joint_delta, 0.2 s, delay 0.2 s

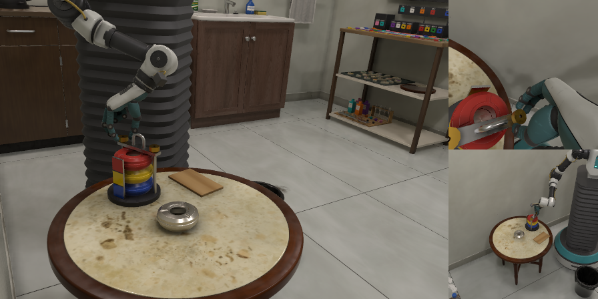R joints -21 30 95 13 -104 154, 138 -474 656, 0 0 -100, -87 -49 0, 24, tips 15 26 125, 24 64 126, 6 65 126, -10 42 56, -22 42 51. Torso joints 346. Base. Camera 582 -1371 1030, -17 91 -38, 98 21 6

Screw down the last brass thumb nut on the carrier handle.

R358471564249766155505t500499500i500504500m500503500r500499503l500499503 B500500500
